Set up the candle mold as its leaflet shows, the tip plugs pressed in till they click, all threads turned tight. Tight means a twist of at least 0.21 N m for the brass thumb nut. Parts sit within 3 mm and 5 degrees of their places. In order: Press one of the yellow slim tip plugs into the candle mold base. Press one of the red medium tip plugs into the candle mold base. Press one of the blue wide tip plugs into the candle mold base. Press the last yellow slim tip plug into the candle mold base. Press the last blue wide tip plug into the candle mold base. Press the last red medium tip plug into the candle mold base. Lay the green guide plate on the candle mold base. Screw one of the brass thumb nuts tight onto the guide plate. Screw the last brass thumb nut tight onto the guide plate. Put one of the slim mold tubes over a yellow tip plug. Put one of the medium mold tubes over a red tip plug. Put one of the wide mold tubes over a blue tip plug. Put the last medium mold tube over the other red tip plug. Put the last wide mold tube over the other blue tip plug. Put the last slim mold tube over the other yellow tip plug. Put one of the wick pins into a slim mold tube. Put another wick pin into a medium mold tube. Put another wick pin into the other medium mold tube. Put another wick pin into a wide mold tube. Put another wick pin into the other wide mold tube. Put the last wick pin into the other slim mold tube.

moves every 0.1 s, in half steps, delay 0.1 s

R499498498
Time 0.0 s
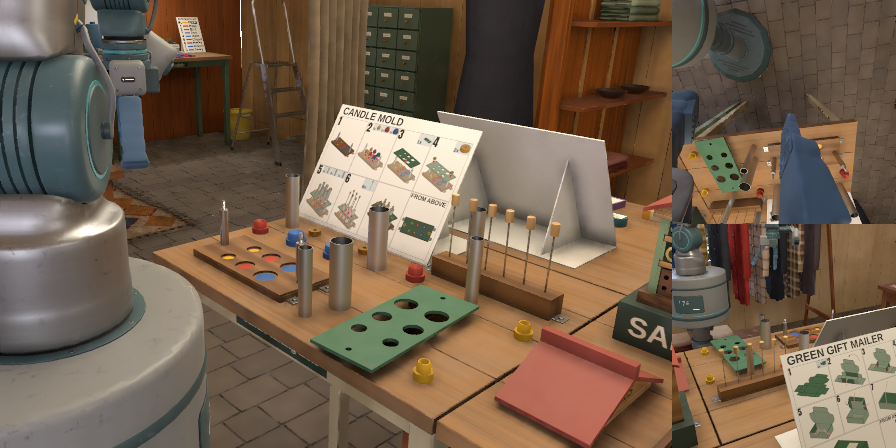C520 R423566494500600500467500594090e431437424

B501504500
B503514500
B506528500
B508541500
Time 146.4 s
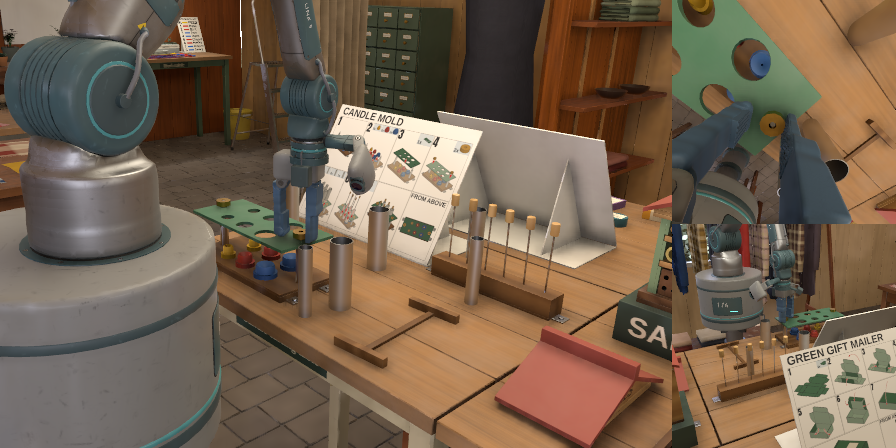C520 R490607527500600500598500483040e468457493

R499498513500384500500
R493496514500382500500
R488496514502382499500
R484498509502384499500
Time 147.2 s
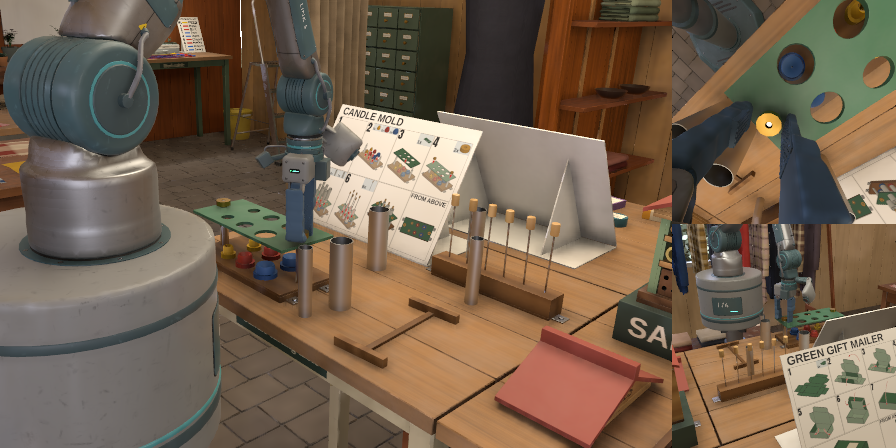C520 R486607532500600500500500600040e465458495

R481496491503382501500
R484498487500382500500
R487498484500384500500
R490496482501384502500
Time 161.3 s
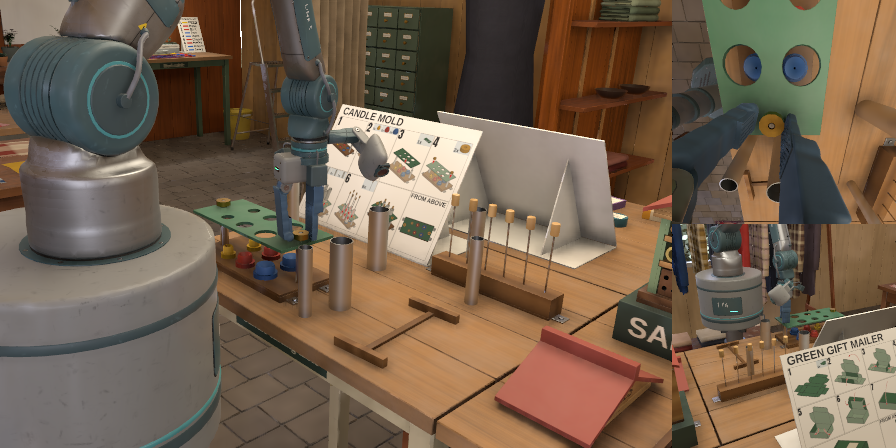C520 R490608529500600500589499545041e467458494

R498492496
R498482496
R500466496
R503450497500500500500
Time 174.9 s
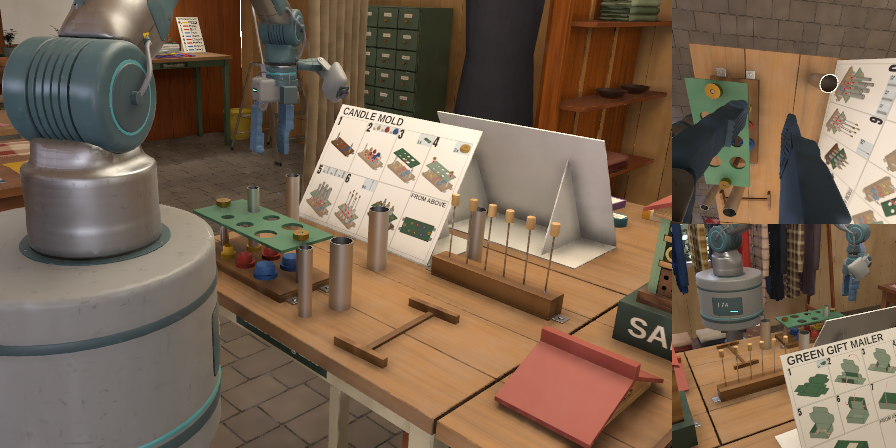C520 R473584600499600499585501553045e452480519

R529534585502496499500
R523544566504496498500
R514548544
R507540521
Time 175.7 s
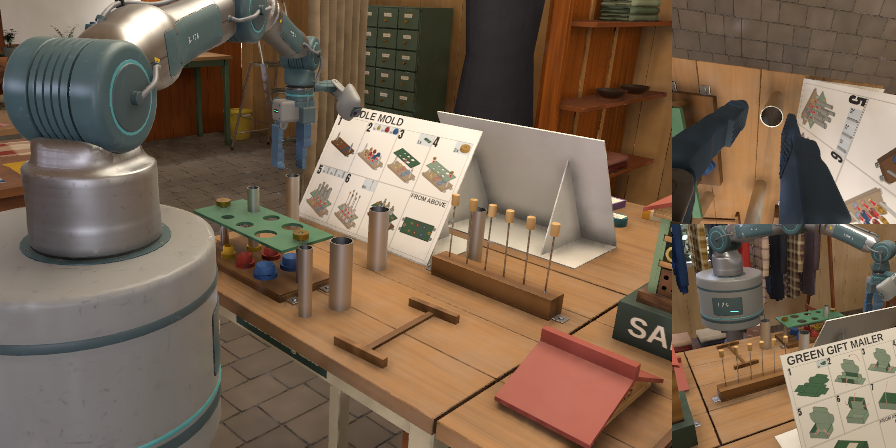C520 R479598619500600500583500556045e456508530

hold
hold
R498498496
R500508496
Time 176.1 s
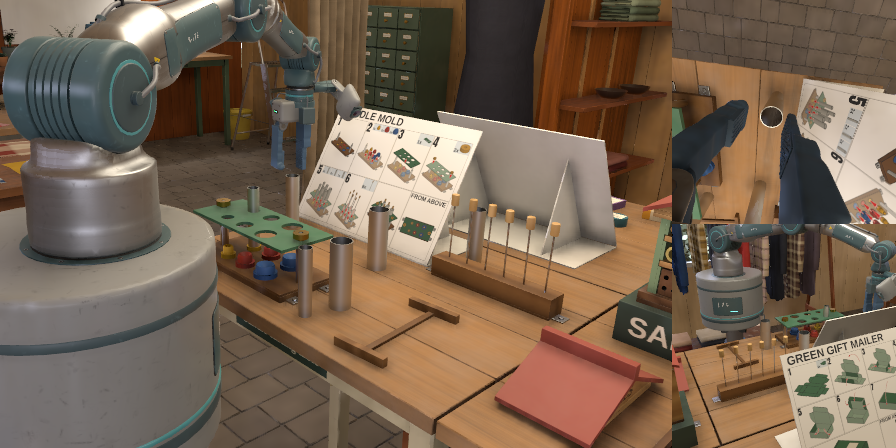C520 R480598619500600500583500556045e456508530

R500520494
R501530493
R500532494
R498530494
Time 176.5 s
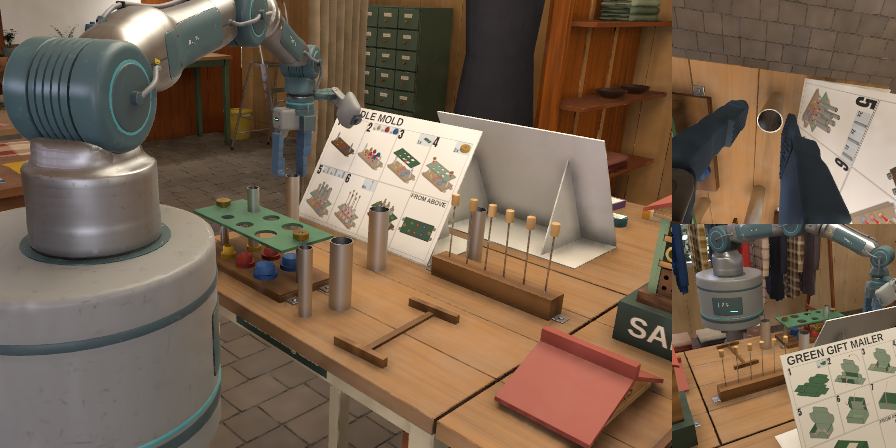C520 R480604618500600500583500556045e456511530

R496522495
R496512495
R498504494
R498500494
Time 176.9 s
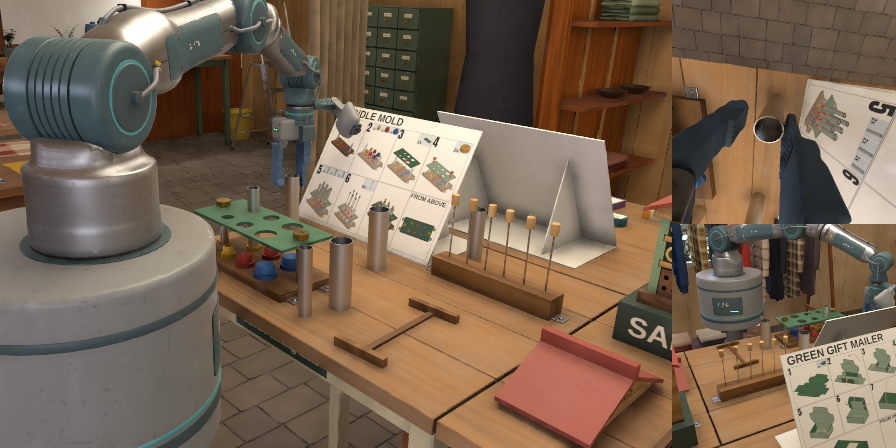C520 R480608618500600500583500556045e456513531

hold
hold
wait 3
R498494494
hold
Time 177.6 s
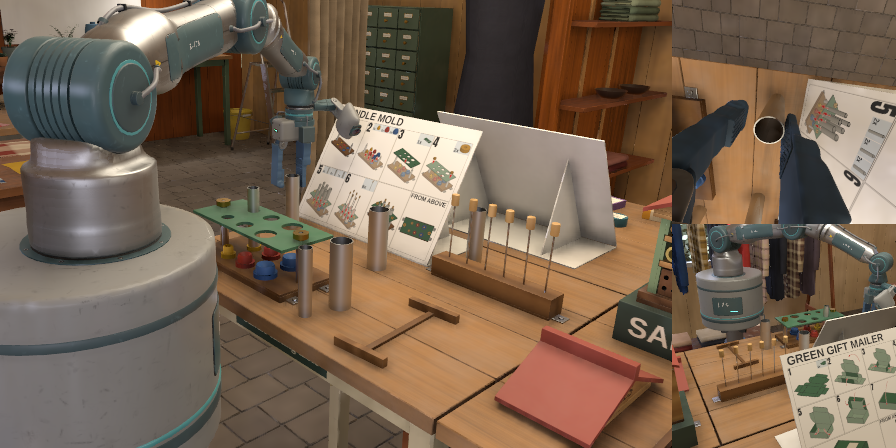C520 R480608618500600500583500556045e456513530

hold
hold
R498496496500500500460
R498496496500500500460
R498496496500500500460
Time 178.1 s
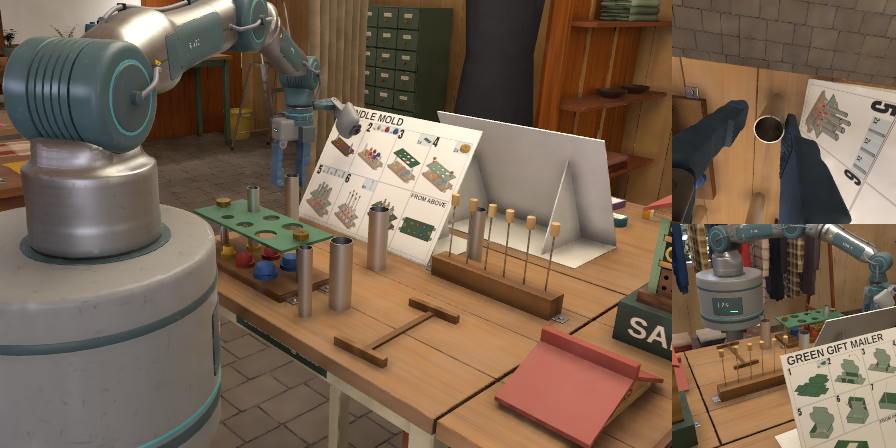C520 R480608618500600500583500556031e456513530

R498498496502500499490
R498490496502500499490
R498476496500500500490
R499458492
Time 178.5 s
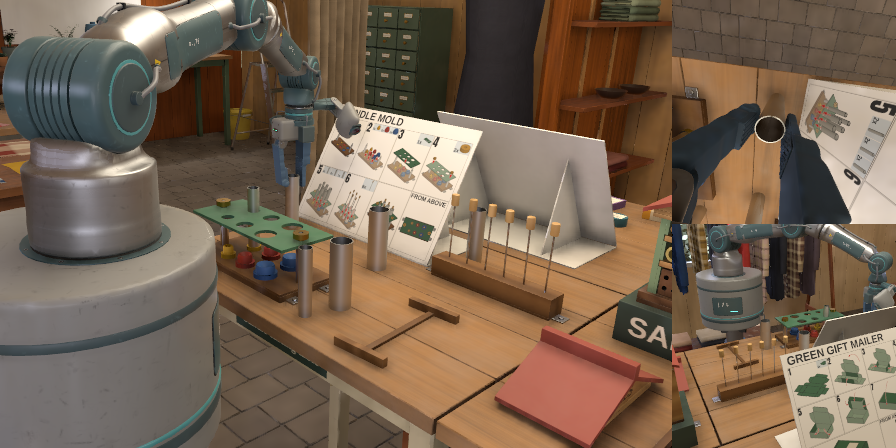C520 R480607618500600500583500556031e456511530

R497440482
R495426463
R492422440
R489428422
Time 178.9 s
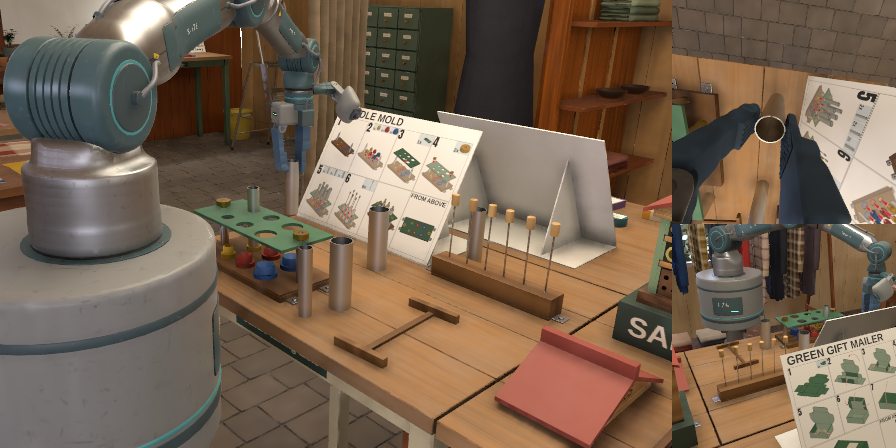C520 R479594613500600501583500556031e455492525

R488438410
R489450405
R489458401
R488462399
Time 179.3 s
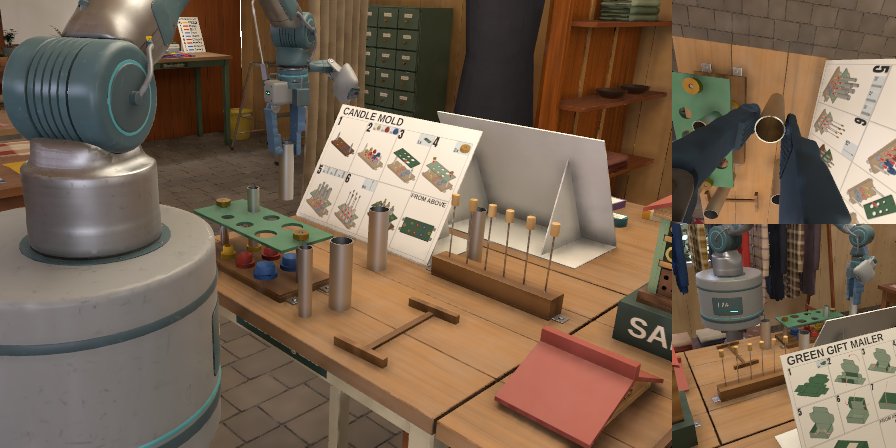C520 R477582591500600501583499556031e453469511

R487466397
R487472397
R488478399
R490488409
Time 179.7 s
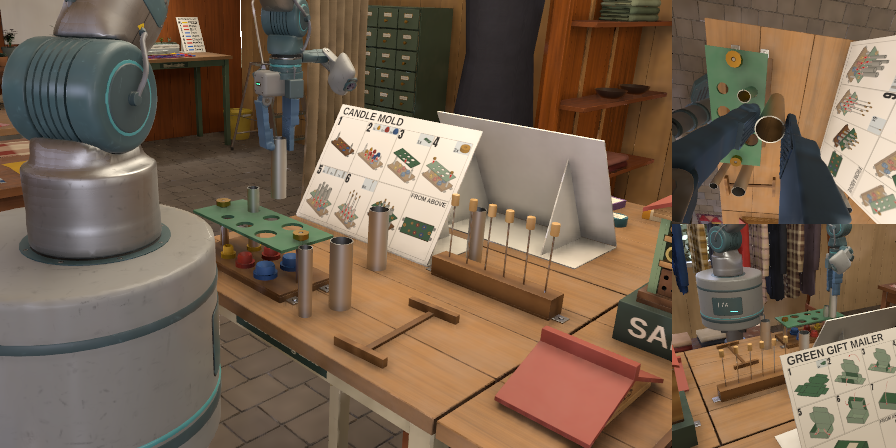C520 R475577573500600501583499556031e451454497

R493502425
R494514448
R496520474
R497518488
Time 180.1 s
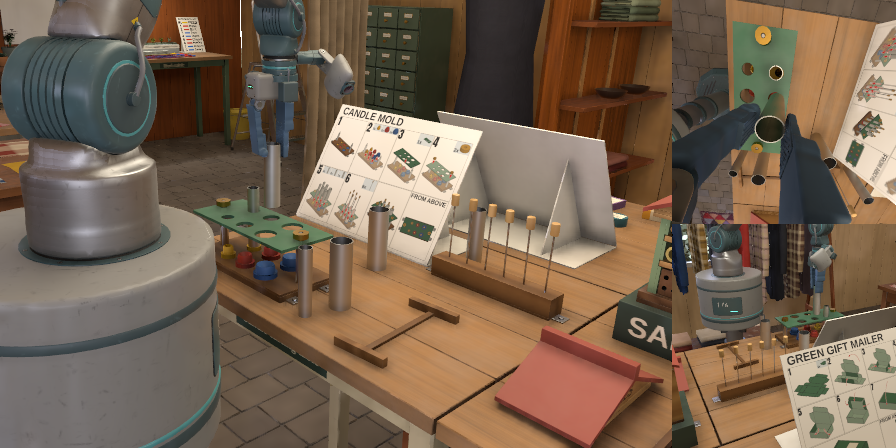C520 R474578559500600500583500556031e450450492

hold
hold
hold
R500502500
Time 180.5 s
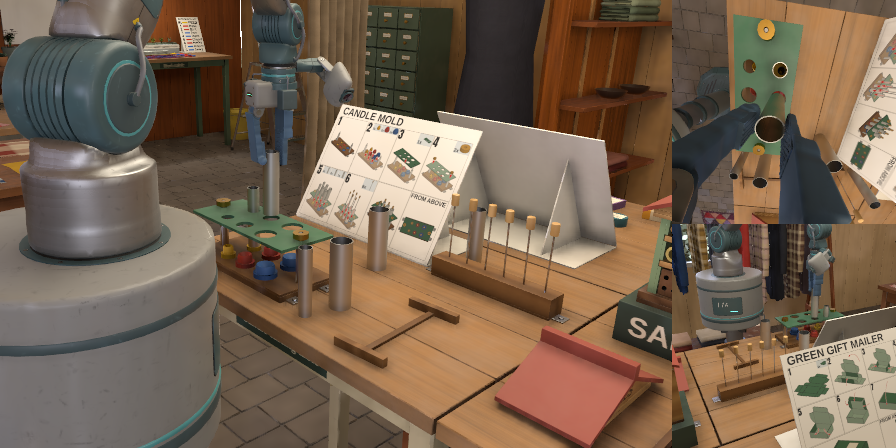C520 R473580558500600500583500556031e450450493

R501506502
R500508500
R499506498
hold
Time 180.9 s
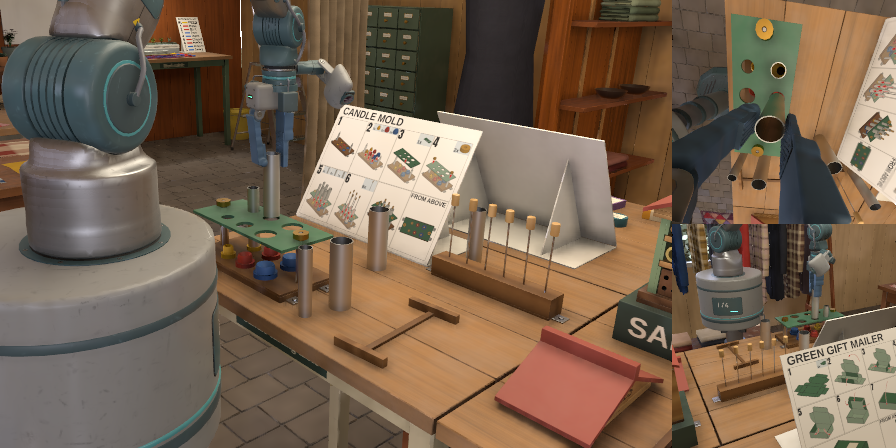C520 R474582559500600500583500556031e451451494

R498502496
R498504496
R499506498
R499504498
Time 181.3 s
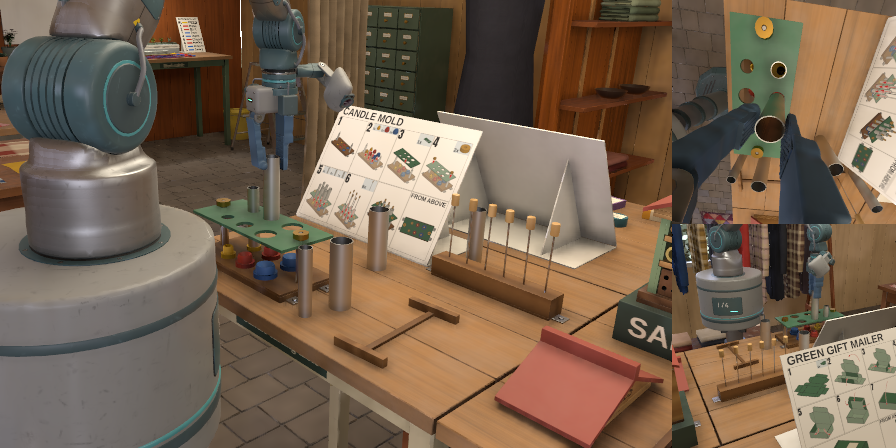C520 R474583559500600500583500556031e451452495

hold
hold
R498498496
R498494496
R497492499
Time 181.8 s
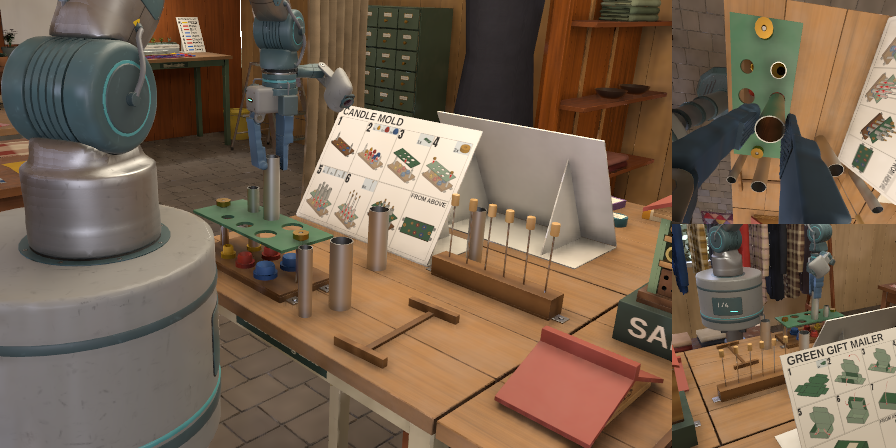C520 R474583559500600500583500556031e451452494

hold
hold
R499500498
R499504498
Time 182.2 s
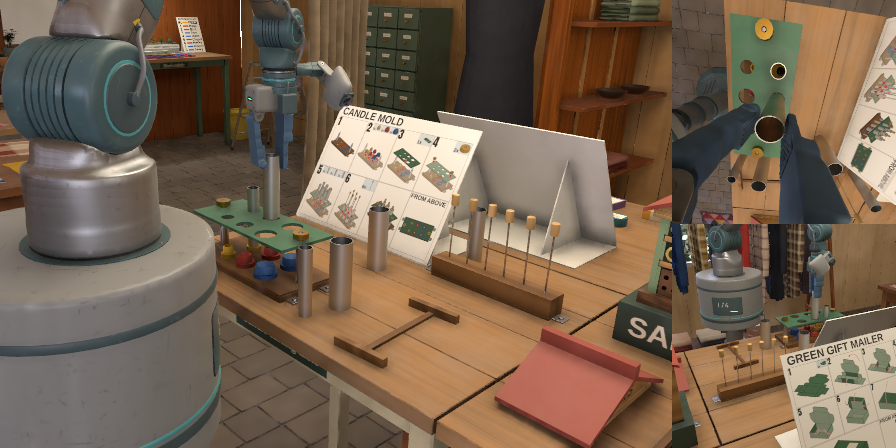C520 R474583559500600500583500556031e451452494

R499506498
R498502496
hold
hold
